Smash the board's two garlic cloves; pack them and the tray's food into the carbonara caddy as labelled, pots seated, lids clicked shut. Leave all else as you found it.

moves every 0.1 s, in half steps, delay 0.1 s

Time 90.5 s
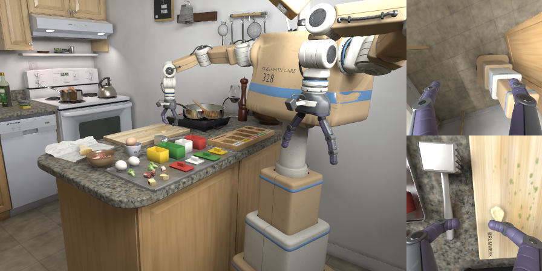C516 R452600654502600501430501571047t500468630i500531630e497507639 L566560429500600500445500584126t500575646i500426647e608481399

R474540543e421572395
R467540536506500501500e444584402
R469528523505496503500
R487514510
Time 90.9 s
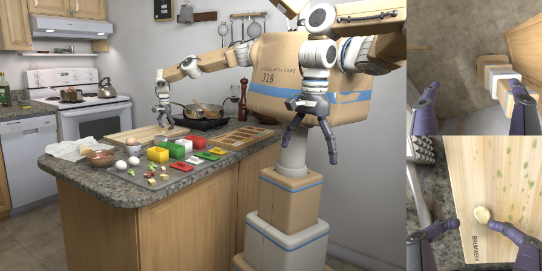C516 R445608661504600503430501571047t500468630i500531630e486521622 L566561429500600500445500584126t500575646i500426647e608481399

R501504504
hold
R504498499
hold
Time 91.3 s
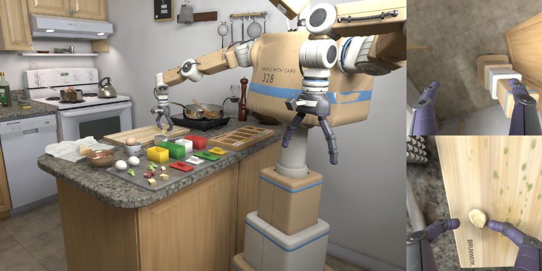C516 R445609661504600503429500571047t500468630i500531630e486522622 L566560429500600500445500584126t500575646i500426647e608481399

hold
hold
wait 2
R508496497
hold
